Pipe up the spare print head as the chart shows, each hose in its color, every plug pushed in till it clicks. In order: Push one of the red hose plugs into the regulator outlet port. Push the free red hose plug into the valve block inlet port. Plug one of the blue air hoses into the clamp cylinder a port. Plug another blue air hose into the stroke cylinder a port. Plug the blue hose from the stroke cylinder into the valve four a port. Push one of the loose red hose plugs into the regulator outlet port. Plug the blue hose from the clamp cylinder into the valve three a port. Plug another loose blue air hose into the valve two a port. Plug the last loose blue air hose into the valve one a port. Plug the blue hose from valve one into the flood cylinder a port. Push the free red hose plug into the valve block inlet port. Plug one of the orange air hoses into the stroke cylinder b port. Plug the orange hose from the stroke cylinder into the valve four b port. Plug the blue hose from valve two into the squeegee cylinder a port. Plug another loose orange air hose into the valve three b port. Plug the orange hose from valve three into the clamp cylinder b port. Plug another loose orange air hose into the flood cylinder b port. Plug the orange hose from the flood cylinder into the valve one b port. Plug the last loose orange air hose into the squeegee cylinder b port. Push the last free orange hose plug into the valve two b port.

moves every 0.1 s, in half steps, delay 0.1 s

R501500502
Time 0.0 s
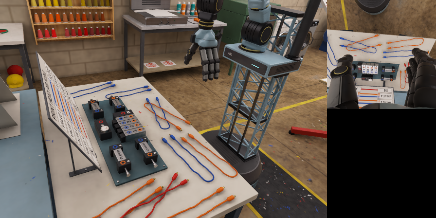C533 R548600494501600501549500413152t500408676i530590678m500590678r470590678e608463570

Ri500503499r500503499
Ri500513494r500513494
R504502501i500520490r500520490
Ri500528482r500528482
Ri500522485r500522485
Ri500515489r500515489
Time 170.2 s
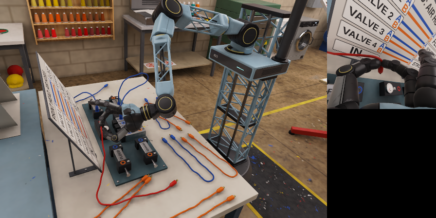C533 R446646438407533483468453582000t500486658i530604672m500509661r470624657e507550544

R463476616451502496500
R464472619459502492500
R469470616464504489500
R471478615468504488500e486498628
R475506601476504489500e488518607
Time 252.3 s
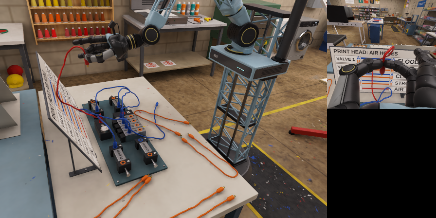C533 R430588470414524455454500589000t500492658i530595677m500514660r470594676e542485563

R545544606t500511493m500482489
R559552595
R570556584m500481489
R568554571
R558544555t500511493
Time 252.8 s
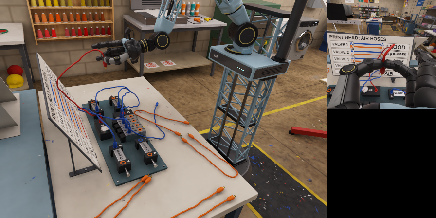C533 R445600492414524455453501589000t500492658i530595677m500514660r470594676e541483573

R539530537
R519516518
hold
Rt500508495i500499500m500486492
Rt500505497m500491496r500499500
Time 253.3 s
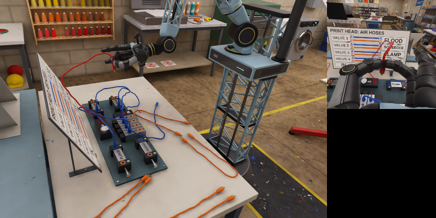C533 R450604497414524455454501589000t500492658i530594677m500514660r470594676e540484575

hold
hold
Rm500491495r500501500
hold
hold
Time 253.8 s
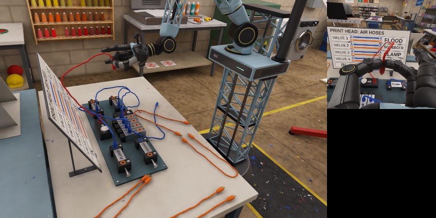C533 R450604497414524455454501589000t500492658i530593677m500514661r470594676e540484574

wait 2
Ri500501500r500506497
Rr500512494
hold
Rr500511493
Rr500511493
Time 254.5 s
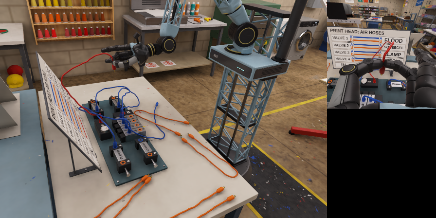C533 R450604497414524455454501589000t500492658i530595677m500515661r470605671e540484574

Rr500511493
Rr500511492
Rr500510492
hold
hold
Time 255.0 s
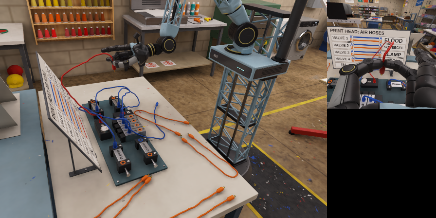C533 R450604497414524455454501589000t500492658i530595677m500515661r470620660e540484574

R517520505498502499500
R533542508492502498500
R549576511486506492500
R552598514483510487500
R559614514487510488500
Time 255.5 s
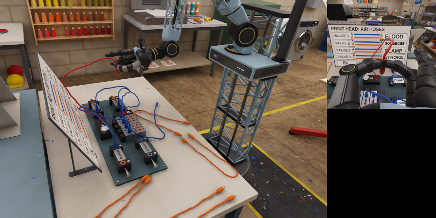C533 R457614499414525456457508590000t500492658i530595677m500515661r470623658e532492573

R559616512496508493500
R557616513508500502500
R548616513517492512500
R533614510516490515500
R511608504511490512500
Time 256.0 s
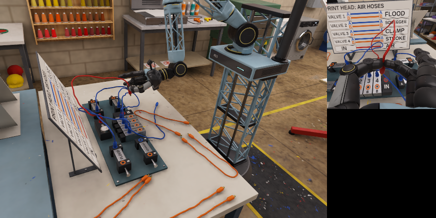C533 R470642501413526457457505590000t500492658i530595677m500515661r470623658e515517564

R489596501506494508500e456604468
R469580499
R451550497
R442520497
R460502500
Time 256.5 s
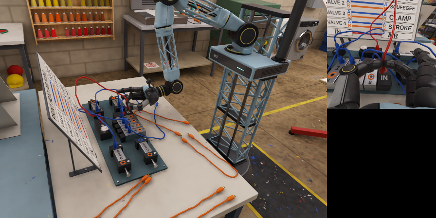C533 R463662501414523455454499589000t500492658i530595677m500515661r470623658e508534561

R485498502
hold
hold
hold
hold
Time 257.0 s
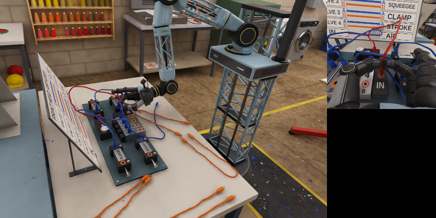C533 R459662501414524455454499589000t500492658i530595677m500515661r470623658e508533562

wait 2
R501502498
R500504494
hold
R501504498
R500508500
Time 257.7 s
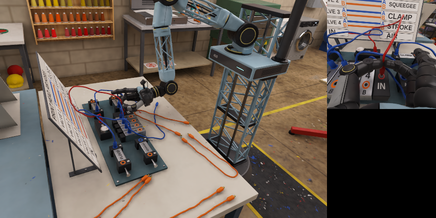C533 R459662500414524455454499589000t500492658i530595677m500515661r470624658e508534561

R500512500
R502514501
R504514501
R508512502
R511510504
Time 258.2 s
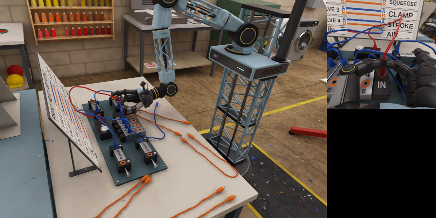C533 R459665500414523455454499589000t500492658i530595677m500515661r470624658e507537560

R511510503
R507512504
Rr500503498
hold
hold
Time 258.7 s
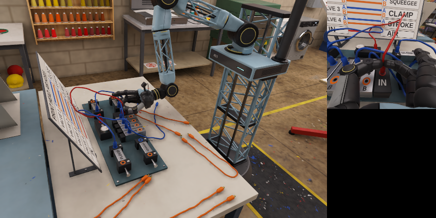C533 R460665500414523455454499589000t500492658i530595677m500515661r470626656e506538560

hold
R505510504t500502499i500529481m500495498r500498502
R505512504t500506496i500524485m500488494r500494505
R503516503t500511492i500514492m500480488r500493506
R503518503t500518487i500494504m500471480r500493506
R503522503t500519485i500492505m500469477r500492506
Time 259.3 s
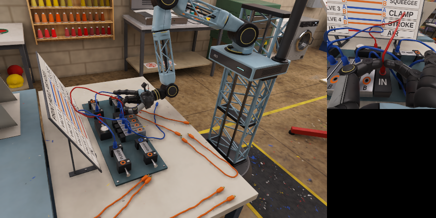C533 R460666500414523455454499589000t500491659i530616664m500515661r470621660e506539560

R503524503t500521483i500492505m500467474r500492506
R503524503i500492505r500492506
Rt500521484i500492505m500467475r500492506
R502518501i500492505
Ri500492504r500492506
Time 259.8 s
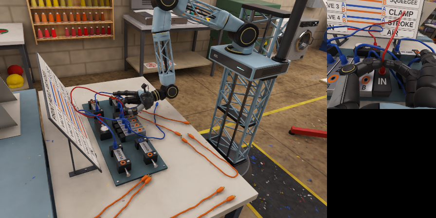C533 R460667500413523456454497589000t500491658i530606671m500513660r470616664e506539559

hold
hold
Ri500493503r500492505
hold
Ri500493503r500492505
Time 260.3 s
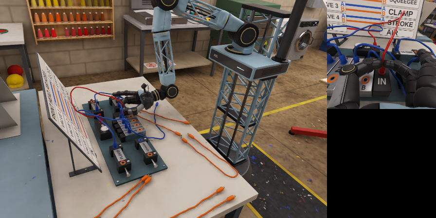C533 R460667500413523457455497589000t500491658i530600673m500513660r470614666e506539559

Rr500492505
R502512501497498497500t500517487i500499501m500472480r500495504
R502504501498500499500t500503495i500511494m500487491r500503498
R500502500498500499500t500488499i500518489m500505498r500510492
Rt500483501i500521486m500511500r500512491
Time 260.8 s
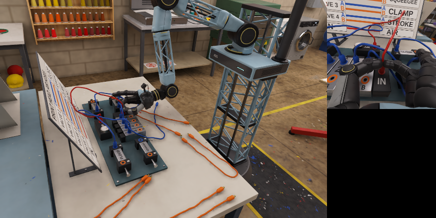C533 R460667500413524457455496589000t500490658i530604671m500512660r470614666e506539559

R515494507t500482502i500521484m500513501r500511491
R537480517t500488501m500512502r500506495
R553464526501500498500t500495500i500505496m500507501r500501499
R556454530501500496500t500500499i500499501m500501500
R549454525504500487500t500501500m500498500
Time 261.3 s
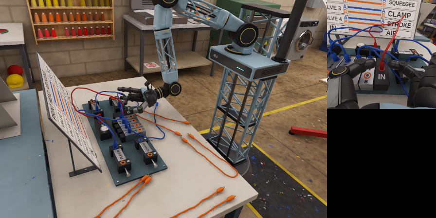C533 R467662504413525457455497589030t500473658i530627655m500527660r470625656e508532561

R541458523508500475500e533408542
R536458519511500466500m500498500
R536460519512500462500
R539458516512500460500
R541454517510502461500
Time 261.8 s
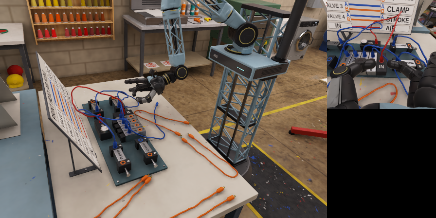C533 R477652509422548460455502589026t500474658i530625657m500524660r470625657e522505571

R543450517508504461500
R541450517508504461500
R543448511508506461500
R544444505508510461500
R546440501506512460500
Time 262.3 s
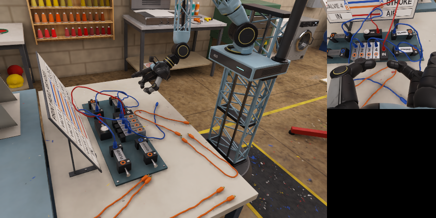C533 R488640512440572466461510591026t500474658i530625657m500524660r470625657e547479575

R545442497505510462500
R539458497505508470500
R530478497505506478500
R524492497503506484500
R521496498502504488500
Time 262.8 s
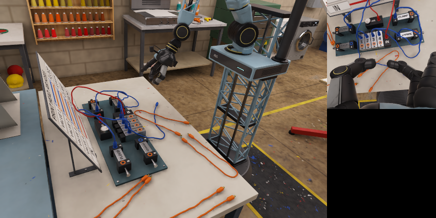C533 R497631512458587473472515595026t500474658i530625657m500524660r470625657e567467570

R523496499504504489500
R525496499503504489500
R525496495504506489500
R525496499502506488500
R523496499502506488500
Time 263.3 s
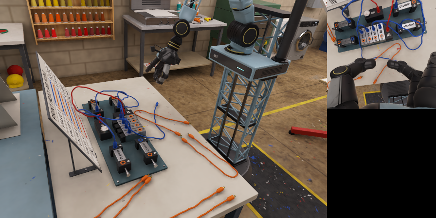C533 R503629511465591477478516596026t500474658i530625657m500524660r470625657e576464561

R523498499501504490500
R526500497504504489500
R536514498505510483500e513514435
R547530496507514477500e503520428
R556542496508516473500e487526431
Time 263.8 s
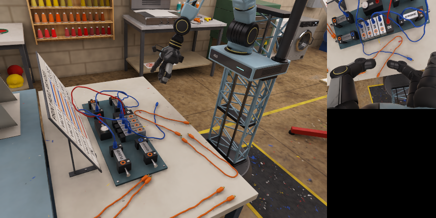C533 R510630510475595480486517598026t500474658i530625657m500524660r470625657e583465551

R556550494509518471500e478534428
R562572494512524466500e462550411
R570598490516528463500e445570393
R574614489515528465500e436584387
R572614491514526469500e436590393
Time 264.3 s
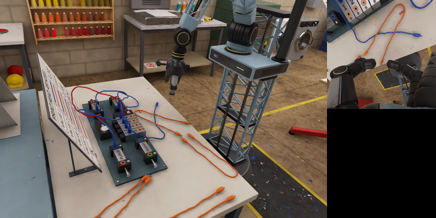C533 R526648508500600493509507599026t500474658i530625657m500524660r470625657e575476531

R569612494512522474500e435594405
R561610493510518480500e435594419
R539596495508510488500e438584441
R519572500504504495500e447568463
R506538502e466540481
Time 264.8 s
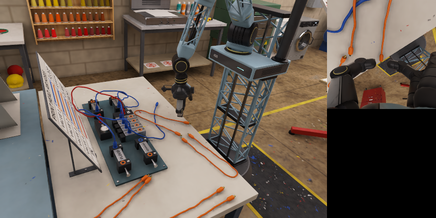C533 R540674506517599501525495597026t500474658i530625657m500524660r470625657e562495515

R504514501e482520490
Re494512494
hold
hold
R507518504500502500500t500503500m500496500
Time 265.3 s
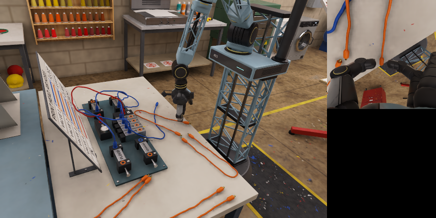C533 R540677506517599501525495597026t500474658i530625657m500524660r470625657e560496514

R515542507500504500500t500504500m500495500
R519556506500504500500t500504500
R513550504t500502499i500499501m500497499r500499501
R510532503498502501500t500506497i500496503m500489495r500494505
Rt500501500i500499500m500499500r500501500
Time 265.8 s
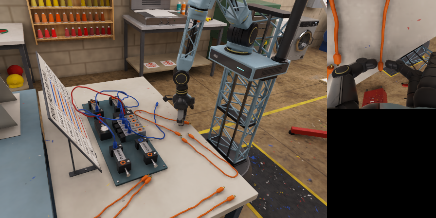C533 R543686507517599501527495596018t500478658i530625657m500519659r470624657e552504513

Rt500503498i500499501m500495498r500499501
Rt500499501i500503498m500505503r500503497
hold
hold
Rt500500501m500501501
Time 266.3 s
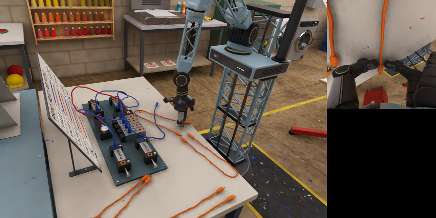C533 R543687507517599500528496596014t500480657i530624658m500517660r470624657e551504514

Rt500504500m500496500
R502502501t500506500m500495500
Rm500495500
Rt500504500m500495500
Rt500503500m500495500
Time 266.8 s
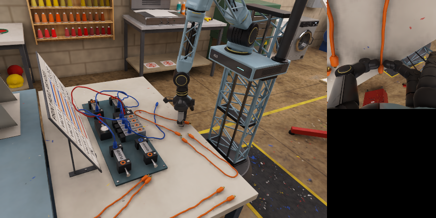C533 R543687507517599500528496596005t500485658i530624658m500513660r470624657e551504514

Rt500503500m500495500
Rt500501499m500496498r500499501
Rt500505497i500497502m500490494r500497503
Rt500509495i500494505m500485491r500494505
Rt500508496i500491508m500486492r500492506
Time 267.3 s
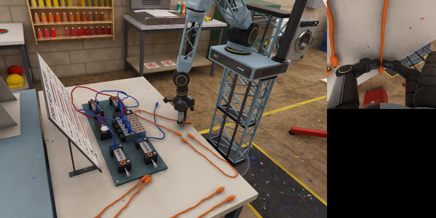C533 R543687507517599500528496596001t500486657i530618662m500510660r470622659e551504514

R502490501t500505497i500492506m500491495r500492506
R502474501i500494504r500492506
R502460501i500494504r500492505
R501458502i500494504r500492505
R501468502i500494504r500492505
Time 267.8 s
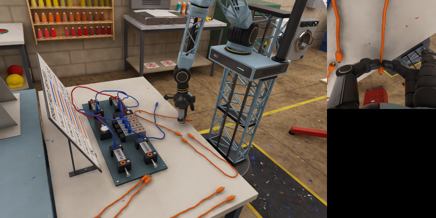C533 R543680507517599499528496596000t500486657i530608670m500509660r470610667e557498515

Rr500493504
R502498501r500493504
Rr500494504
R502502501r500495503
Rr500494503
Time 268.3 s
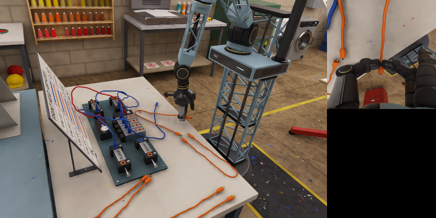C533 R543678507517599500528496596000t500486657i530604673m500509660r470600673e559496515

Rr500494503
hold
R502504501
hold
hold
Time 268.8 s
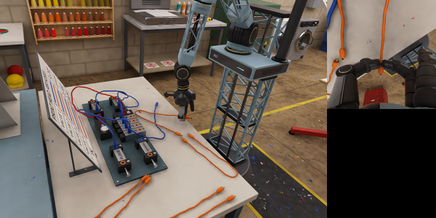C533 R543679507517599500528496596000t500486657i530604673m500509660r470595676e558497515

hold
R501496504
R493474515500496500500
R484446526499490502500
R472422544497480503500
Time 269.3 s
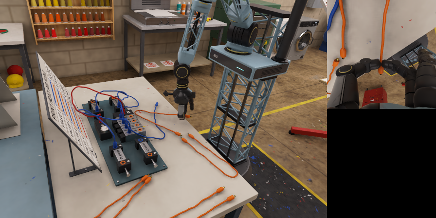C533 R541674509516599500525496597000t500486657i530604673m500509660r470594676e561492518

R462412557496470505500t500506498m500490495
R455410566497462510500t500507497m500489494
R454410568498458514500t500508496m500487492
R451418571500454519500t500509495m500484491
R448430576499454523500t500510494m500483489
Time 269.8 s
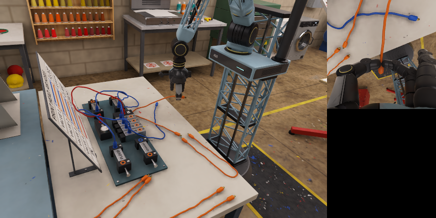C533 R530651525507600501493500600000t500487657i530604673m500509660r470594676e572475535

R449460570499460525500t500511493m500481488
R456484562499468523500
R463502553500472521500
R465504548500476521500
R473508542499480518500
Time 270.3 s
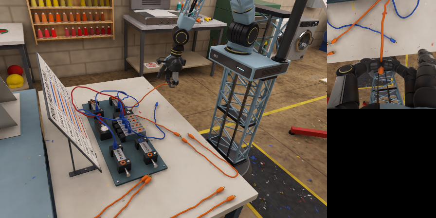C533 R519646539488599499464497593000t500487657i530604673m500508660r470594676e572469550

R476510530497484516500
R478514525495486515500
R478512525495486515500
R477510527495486515500
R477510527495486515500
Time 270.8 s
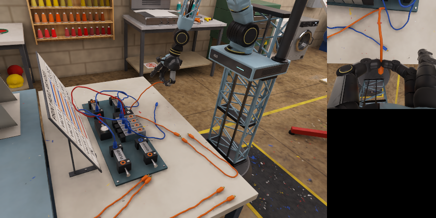C533 R512649546475597493452494588000t500487657i530604673m500508660r470594676e563470563

R475510522493486517500
R465506519490484518500e451520556
R456500514490482520500e455522553
R453498509487480521500e455524551
R453498509487482523500e454526549
